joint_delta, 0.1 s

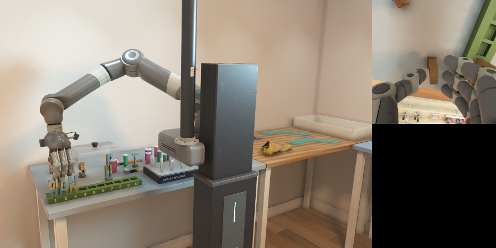R joints -28 61 53 87 -68 72 -122, 338 537 75, -9 -2 -100, -97 -23 9, 28, tips 0 -26 176, 30 26 178, 0 25 178, -30 26 178. Torso joints 774. Base. Camera -1005 748 555, 83 -52 -21, -52 -85 2

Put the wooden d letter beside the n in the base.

R500500500500500500500484t500510500i500501500m500493501r500501500
